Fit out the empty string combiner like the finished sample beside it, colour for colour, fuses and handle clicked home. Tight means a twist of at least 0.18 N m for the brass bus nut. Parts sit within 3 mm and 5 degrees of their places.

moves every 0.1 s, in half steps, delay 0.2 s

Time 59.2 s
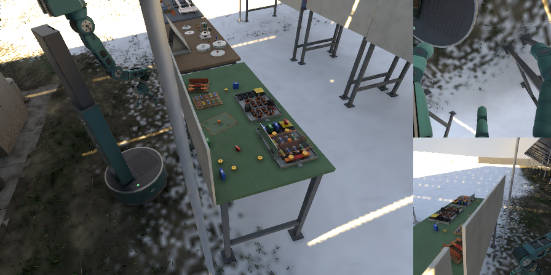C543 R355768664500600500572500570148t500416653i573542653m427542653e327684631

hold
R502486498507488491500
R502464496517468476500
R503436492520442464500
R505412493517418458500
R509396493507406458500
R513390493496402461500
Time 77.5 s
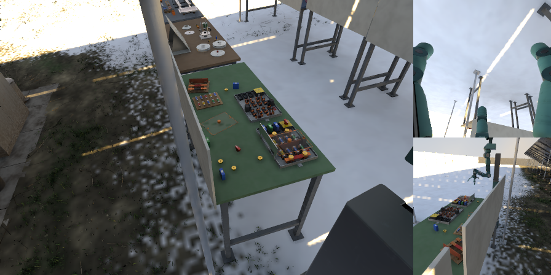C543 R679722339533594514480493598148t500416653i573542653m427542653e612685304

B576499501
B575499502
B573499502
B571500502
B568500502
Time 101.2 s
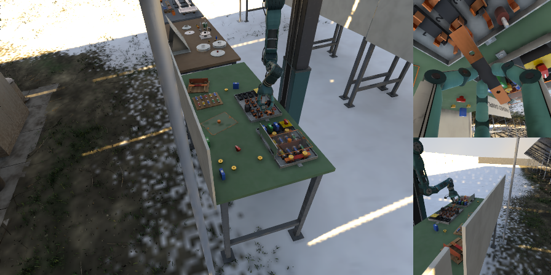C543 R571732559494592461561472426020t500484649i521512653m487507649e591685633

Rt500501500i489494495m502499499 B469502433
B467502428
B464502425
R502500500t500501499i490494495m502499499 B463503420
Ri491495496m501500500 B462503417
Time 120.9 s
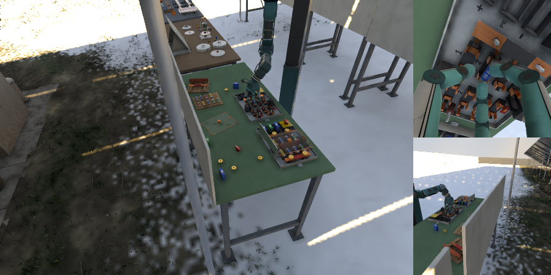C543 R559742597500600500597500524025t500479653i518511651m482510651e591685666

R500514502
R500500502i501501502m499501502
R500484502
R500470500m498501502
R500464500m499500500
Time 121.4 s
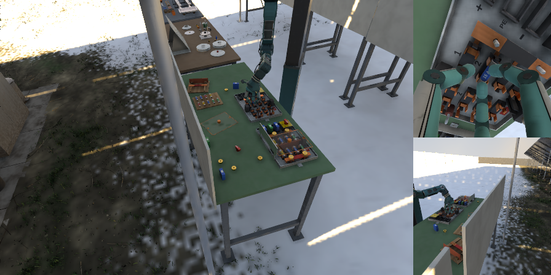C543 R559742597500600500597500525025t500479653i518510652m482510652e591685666

R502476502m500500499
R502490502i499500499
hold
R498500498
hold
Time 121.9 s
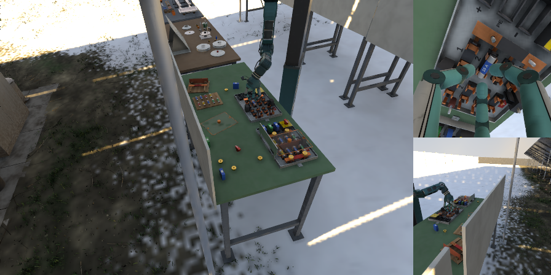C543 R559737598500600500597500525026t500479653i519511653m481511652e591685666

hold
R474498513t500498500i502501500m499501500
R446498530
R414500547
R395500555
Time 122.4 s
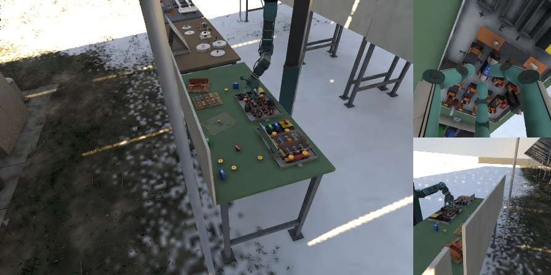C543 R556736599500600500597500525028t500478653i519511652m481511652e591685666

R383500559
R380500561
R382498561
R382498561
R382500561
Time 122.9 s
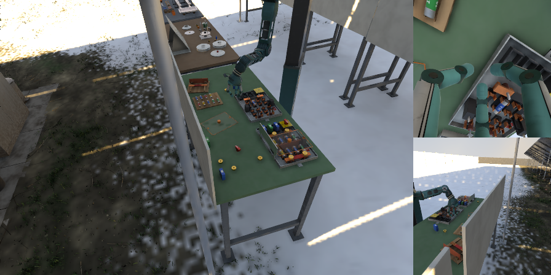C543 R528736614501600500597499525029t500477653i520512652m480512652e587685669

R380502561
R385504559
R391510556
R416520545
R444526530
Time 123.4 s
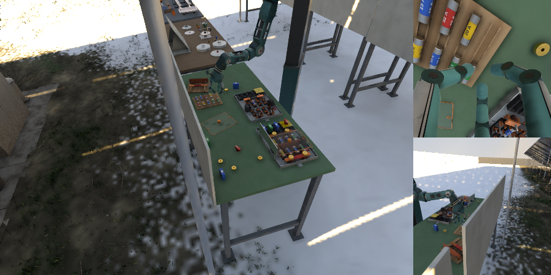C543 R497737630501600500597499525029t500477653i520512652m480512652e573682667

R474518513
hold
R502500500
hold
hold
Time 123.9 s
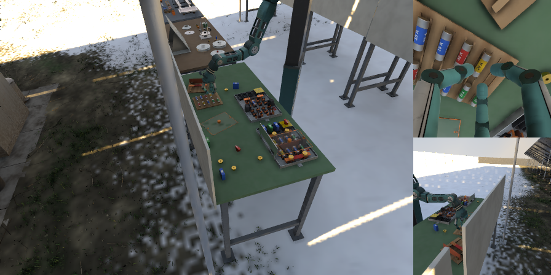C543 R487741635500600500597500525030t500477653i520512652m480512652e564679666

hold
R500518500
R502534500500498500500
R502540502
R500532502
R500520500
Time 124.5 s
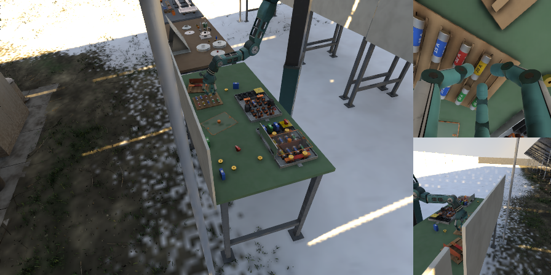C543 R487745635500600500597500525030t500477653i520512652m480512652e564679666

hold
hold
Rt500503500i498499500m502499500
Rt500505500i496498500m504498500
Rt500505500
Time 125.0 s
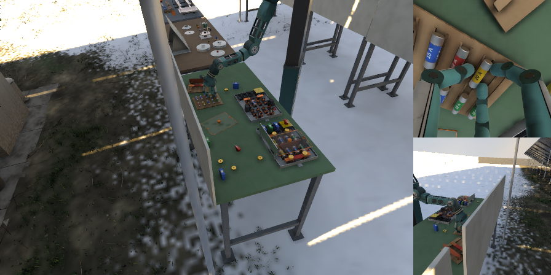C543 R487749635500600500597500525029t500477652i520512652m480512652e564679666

Rt500506500i496498500m504498500
Rt500506500i495497500m500500499
R502502502500500500500t500502500
Rt500503498i497498498m503498499
R500504500
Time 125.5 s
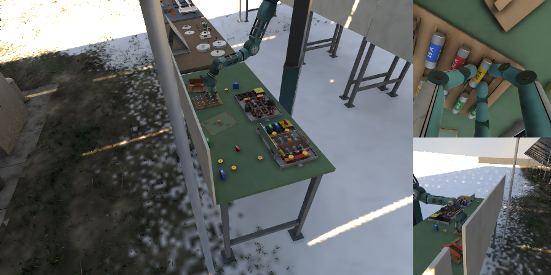C543 R487749635500600500597500525022t500482654i517510654m483510652e564679666

R500498500
R502474498
R509448493
R541440472
R580448453
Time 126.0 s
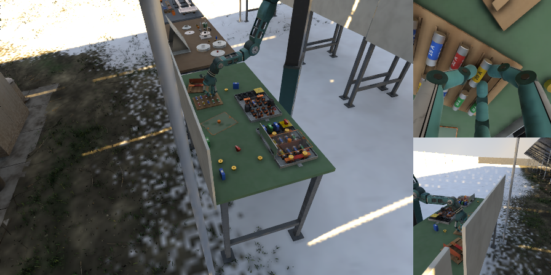C543 R488745635500600500597500525020t500482653i516509652m484509652e565679666

R608466438
R617484431
R621498427
R619500429
R619502429
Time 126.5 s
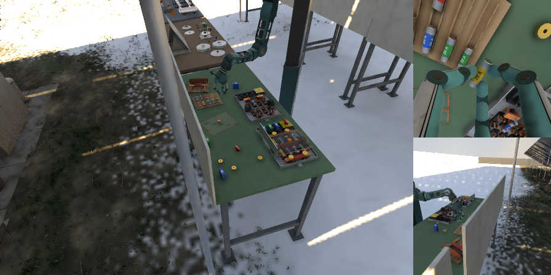C543 R508736623499600500597501525020t500482653i516509652m484509652e578683667

R617502429
R617502429
R610502434
R591504446
R563506461
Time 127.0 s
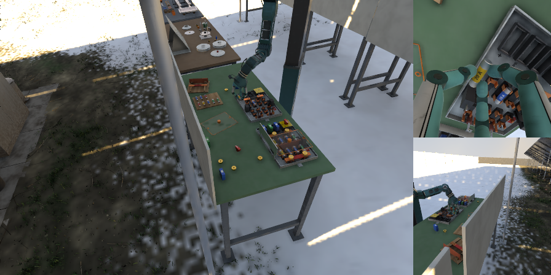C543 R541736603499600500597501525020t500482653i516509652m484509652e587685667

R533506478
R511504493
hold
hold
R502512502498502500500
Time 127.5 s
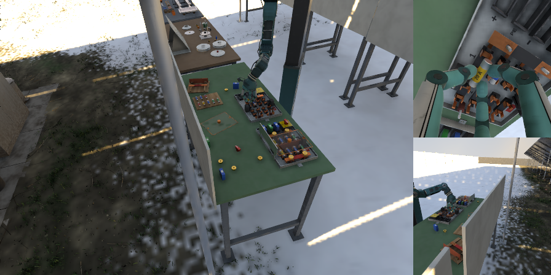C543 R553737596499600500597500525020t500482653i516509652m484509652e589684663

R502524502
R502530502
R502524500
R502514500
R500504500
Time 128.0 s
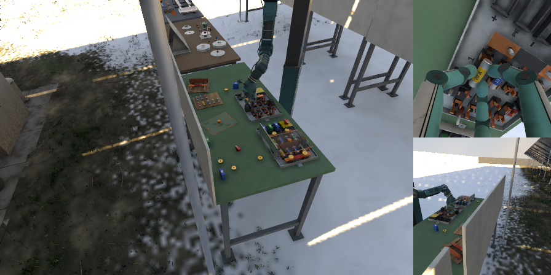C543 R553742596500600499597500524020t500482653i516509652m484509652e590684664

hold
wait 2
Rt500500499i501500500m500500499
Rt500498499i502501500m498501500
Rt500497499i503501500m497502500
Rt500498500
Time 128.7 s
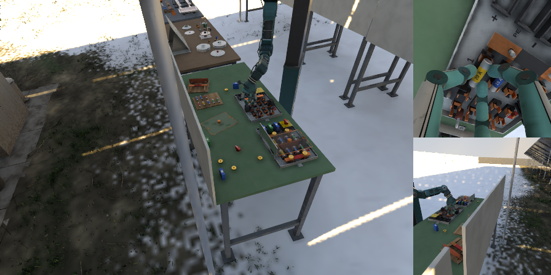C543 R553743596500600499597500524020t500481653i516509652m484509652e590684664

hold
R498494500
R492484499
R486482496
R481486494
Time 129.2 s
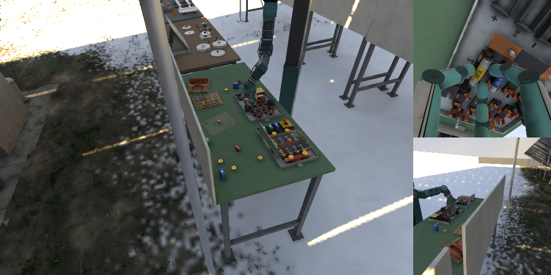C543 R553743596500600499597500524026t500478652i518511652m481511652e590684664

R482494496
R490500497
R496508500
R500514500
R500518500
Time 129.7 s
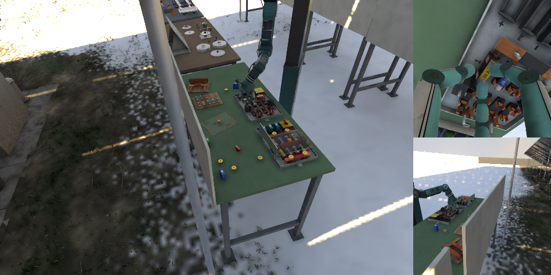C543 R549740595500600499597500524026t500478652i518511652m481511652e588684662

R502522502502500498500i500500501
R502524502
Ri502501502
R500506502i503502502m498501502
R500490502i504502503
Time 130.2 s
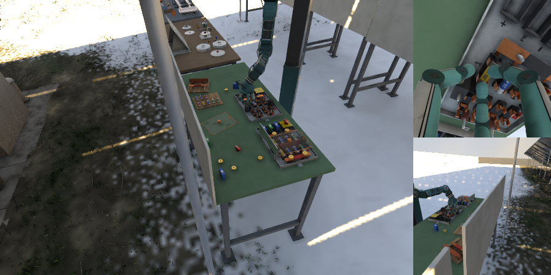C543 R549743595500600499597500524023t500478652i516509651m482510651e588684661

R500476502m498501503
R500464502i502501501m499500501
R502468502i500500499
Ri499499499m501500499
hold
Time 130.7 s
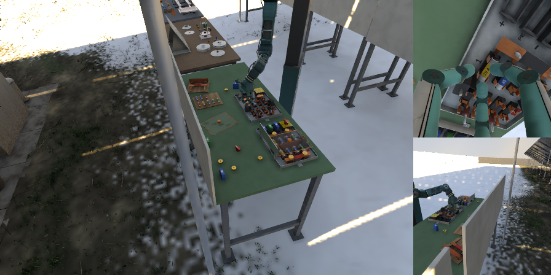C543 R549739595500600500597500524028t500478652i519511654m481511654e588684662

hold
hold
hold
R482498518500522500500t500498500i502501500m498501500
R462498534500548500500t500494500i505503500m495503500
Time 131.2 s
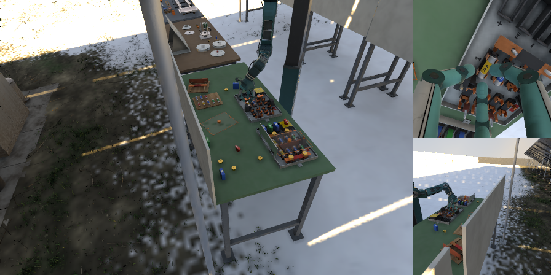C543 R549737595500600500597500524026t500478652i519511653m482511653e588684662

R444498546498572500500
R440500552500586500500
R440500552500594500500t500499500
R442500550502598500500
R446498546502598500500
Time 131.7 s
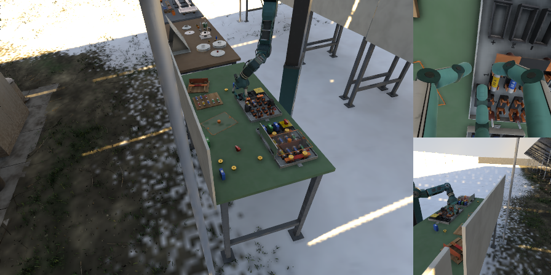C543 R539736604501600499598499479037t500473652i523513653m477513653e585683660

R451498543500598502500
R453500543489594507500
R453500545478588514500
R455500545468584518500
R459500544462584520500
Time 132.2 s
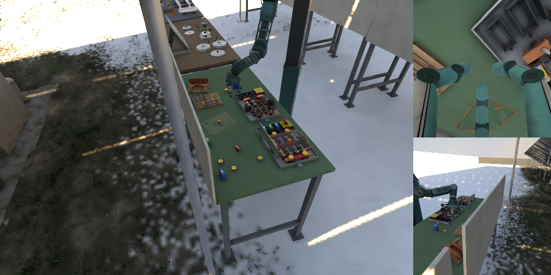C543 R526736616498600496546498411038t500473652i523514653m477513653e575680655

R463502540458586517500
R464502536458588511500
R466500530461588506500
R467500528464590500500
R469500527466590494500
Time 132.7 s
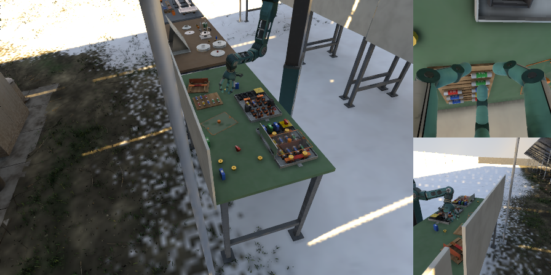C543 R515736626472592475474467409038t500473652i523514653m477514653e577683666

R469500527467592488500
R469500527472592483500
R469500527474592477500
R467500526479590471500
R463498528484588466500
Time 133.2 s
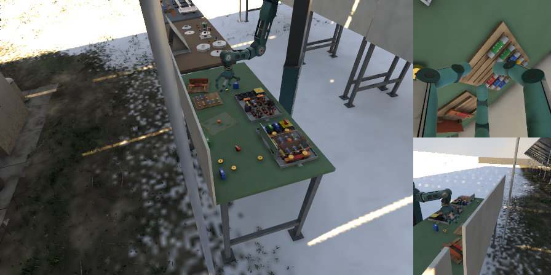C543 R506736633457588478418452469038t500473652i523514653m477514653e575683670

R460498530489586458500
R458498531493582451500
R456500533500576448500
R454498533503574452500
R458498535501580470500
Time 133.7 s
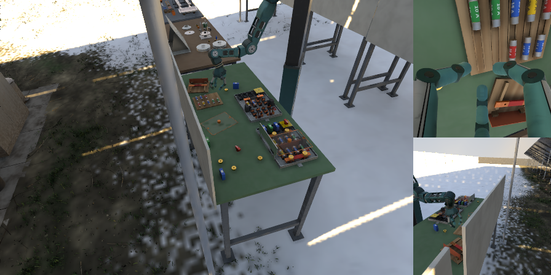C543 R497736641477597494412482544038t500473652i524514653m477514653e558677670

R459500538499590488500
R461502540498598498500
R459500540500598500500
R455500541500598502500
R451500543500598502500
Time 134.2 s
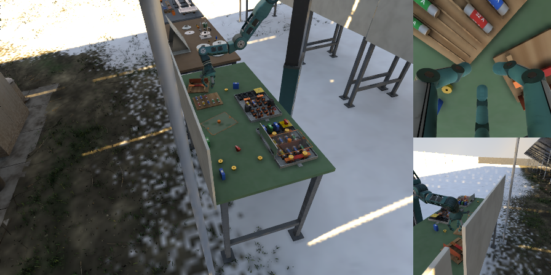C543 R486736650500600500466500594038t500473652i524514653m477514653e545670674

R449502544500598500500
R446502546500598500500
R444506552502596500500
R442510554502592502500
R449518544502576502500
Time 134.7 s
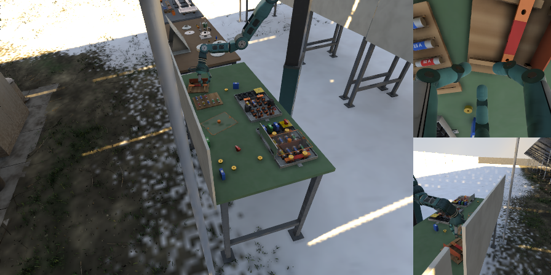C543 R473736662501600499551500586038t500473652i524514653m477514653e548672679

R462524532502556502500
R480516518502530500500
R493506507
hold
hold
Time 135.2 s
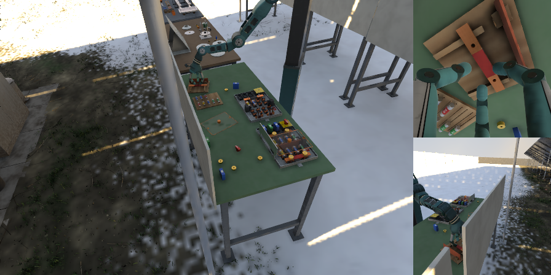C543 R462741672500600499590500543038t500473652i524514653m477514653e542668680

hold
hold
R500518498
R500536496
R498542496
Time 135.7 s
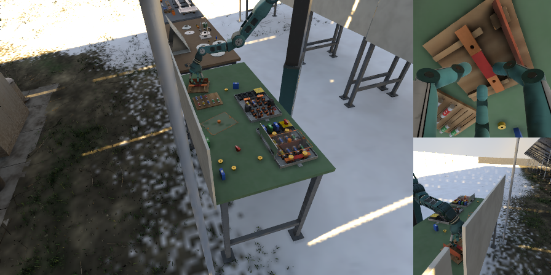C543 R462740672500600500591500542038t500473652i524514653m477514653e542668680

R500534498
R500520500
hold
hold
Rt500503500i497498500m503498500
